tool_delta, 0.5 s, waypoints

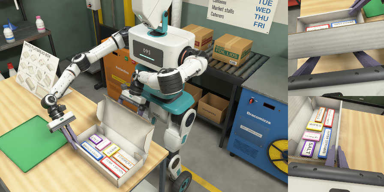R -346 918 833, 50 73 -47, -68 -1 -74, 9. L -113 863 931, -34 86 -39, -74 1 67, 124. Base. Camera 1784, -1 59 80, 100 2 0

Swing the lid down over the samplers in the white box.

R497490503501500500491 L552501514499474499500
